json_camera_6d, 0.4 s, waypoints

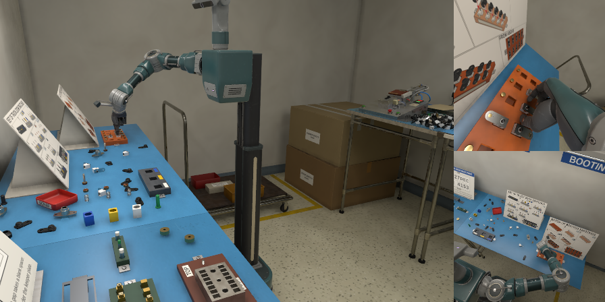R -579 -102 1799, -1 95 31, -38 -29 88, 19, tips 15 23 124, 16 71 126, 7 44 70, -10 40 61, -22 39 56. Base. Camera 1389, 1 -95 -30
{"arm": {"position": [-0.579, -0.102, 1.799], "rotation": [-0.924, 0.110, -0.366, -0.382, -0.293, 0.876], "gripper": 0.019, "thumb": [0.015, 0.023, 0.124], "index": [0.016, 0.071, 0.126], "middle": [0.007, 0.044, 0.070], "ring": [-0.010, 0.040, 0.061], "little": [-0.022, 0.039, 0.056]}, "base": [0.000, 0.000, 0.000]}

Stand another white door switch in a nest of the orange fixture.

{"arm": {"position": [-0.577, -0.120, 1.790], "rotation": [-0.922, 0.104, -0.373, -0.387, -0.282, 0.878], "gripper": 0.020, "thumb": [0.015, 0.023, 0.124], "index": [0.016, 0.071, 0.126], "middle": [0.007, 0.044, 0.074], "ring": [-0.010, 0.040, 0.065], "little": [-0.022, 0.040, 0.058]}, "base": [0.000, 0.000, 0.000]}
